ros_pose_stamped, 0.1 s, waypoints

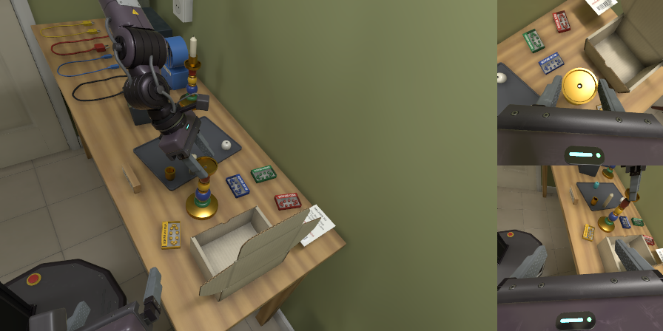R 354 -192 211, 10 82 -57, 91 16 38, 110. L 525 87 185, 55 -21 -81, -35 -93 0, 57. Base. Camera 434 -367 713, 27 61 -74, 96 -22 17
right_pose: {position: {x: 0.3536, y: -0.1915, z: 0.2107}, orientation: {x: -0.503, y: -0.728, z: -0.412, w: 0.218}}
right_gripper: {position: 0.1100}
left_pose: {position: {x: 0.5250, y: 0.0869, z: 0.1853}, orientation: {x: 0.935, y: -0.171, z: 0.306, w: 0.057}}
left_gripper: {position: 0.0570}
base: {forward: 0.0000, left: 0.0000, turn_left: 0.000}

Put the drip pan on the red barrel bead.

right_pose: {position: {x: 0.3543, y: -0.1921, z: 0.2103}, orientation: {x: -0.503, y: -0.728, z: -0.412, w: 0.217}}
left_pose: {position: {x: 0.5253, y: 0.0867, z: 0.1739}, orientation: {x: 0.935, y: -0.174, z: 0.304, w: 0.056}}
left_gripper: {position: 0.0510}
base: {forward: -0.0008, left: 0.0001, turn_left: 0.000}
